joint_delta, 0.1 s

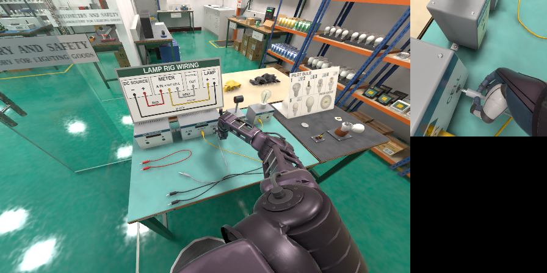R joints 35 51 -37 66 49 -64 133, 551 -430 838, 61 35 -71, -29 -73 -61, 1, tips 14 29 90, 16 48 92, 6 37 53, -9 36 47, -19 35 43. Torso joints 720. Base. Camera 115 -48 1440, 56 -39 -74, -57 -82 0

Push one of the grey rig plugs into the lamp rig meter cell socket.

R525482498457498505476499t504521486i504480485m500500500r500500500l500500500 B500500500
